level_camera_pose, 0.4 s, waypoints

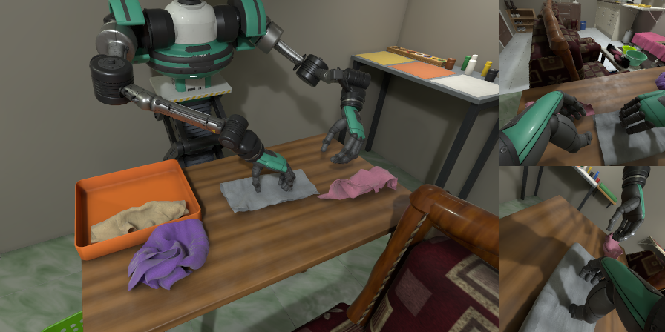R 61 519 664, 1 100 0, 93 -1 35, 55, tips 15 12 124, 21 82 125, 4 82 125, -13 82 121, -28 85 109. L 227 440 710, -57 81 -16, -45 -15 88, 32, tips 15 -23 124, 21 -70 126, 4 -70 125, -13 -70 122, -28 -73 109. Base. Camera 541, 0 56 83, 100 -1 0
R515630416501600500593499535055t500500500i500500500m500500500r500500500l500500500 L557610428443581484455485588032t500500500i500500500m500500500r500500500l500500500 B500500500

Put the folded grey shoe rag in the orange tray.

R515631416501600500594499535055t500501500r500499500
